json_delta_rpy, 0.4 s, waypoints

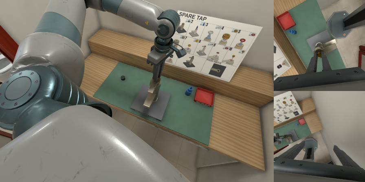R 463 -181 776, 4 -13 -99, -22 -97 12, 128. L 472 269 239, 0 0 -100, -100 -4 0, 17. Base. Head 44 56. Camera 106 52 718, 40 39 -83, 70 -72 0

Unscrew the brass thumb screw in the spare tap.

{"right": {"position": {"x": 0.3, "y": -0.8, "z": -0.2}, "rotation": {"roll": 0.0, "pitch": 0.1, "yaw": 0.0}}, "left": {"position": {"x": 0.5, "y": -0.6, "z": 0.7}, "rotation": {"roll": -0.1, "pitch": 0.0, "yaw": 0.6}, "grip": 0.25}, "base": {"forward": 0.0, "left": -0.3, "turn_left": 0.0}, "head": {"pan": -0.1, "tilt": 0.0}}
